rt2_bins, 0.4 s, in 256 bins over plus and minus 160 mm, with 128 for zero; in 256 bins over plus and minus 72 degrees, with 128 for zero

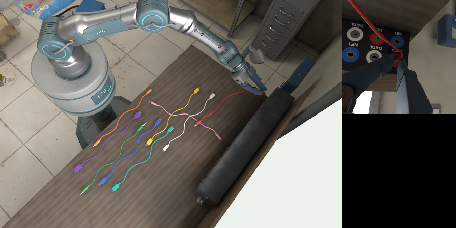R 841 348 120, 88 -4 -48, 13 98 16, 13. Base. Camera 726 -319 1067, -18 34 -92, 86 50 1

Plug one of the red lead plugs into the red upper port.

0 137 128 127 130 128 130 255 128 128 128
